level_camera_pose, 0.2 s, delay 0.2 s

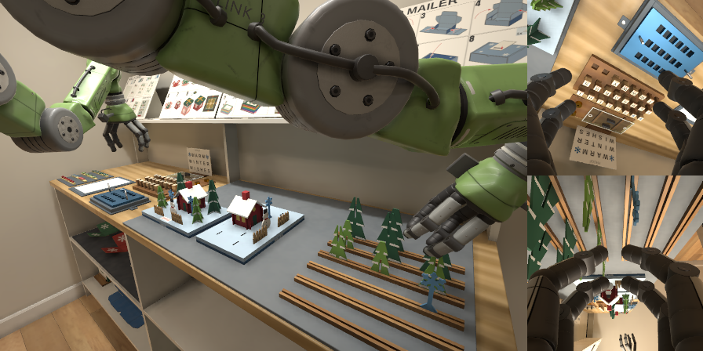R 250 216 354, -45 82 36, -62 0 -78, 12, tips 18 -14 146, 18 14 146, -18 14 146, -18 -14 146. L -481 112 859, 0 98 21, -99 -2 11, 85, tips 18 50 147, 18 -51 146, -18 -51 146, -18 51 146. Base. Camera 348, -1 27 96, 100 5 0
R562554339455582536438500422012t500500500i500500500m500500500r500500500 L380528465500598521401498511085t500500500i500500500m500500500r500500500 B500500500

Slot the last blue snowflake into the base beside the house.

R562556337455582536437500422012 Lt500499500
